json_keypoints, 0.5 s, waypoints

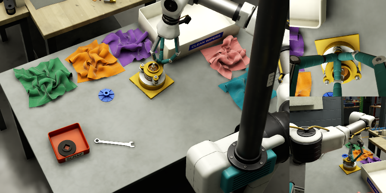R 656 -146 91, -3 9 -100, -92 38 6, 0, tips 0 -7 198, 6 3 198, -5 2 198. Base. Camera -282 482 1468, 49 -30 -82, -45 -89 6
{"arm": {"points": [659.0, -156.8, 210.3, 664.7, -149.4, 90.2, 646.3, -141.7, 91.5], "thumb": [0.0, -6.6, 197.9], "index": [6.5, 3.4, 198.0], "middle": [-4.9, 2.0, 198.0]}, "base": [0.0, 0.0, 0.000]}

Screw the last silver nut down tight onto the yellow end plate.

{"arm": {"points": [658.2, -156.9, 205.8, 653.9, -155.9, 85.5, 655.8, -136.1, 87.2], "thumb": [0.0, -1.8, 196.4], "index": [-1.0, -0.6, 195.6], "middle": [1.6, -0.8, 195.5]}, "base": [0.0, 0.1, 0.000]}
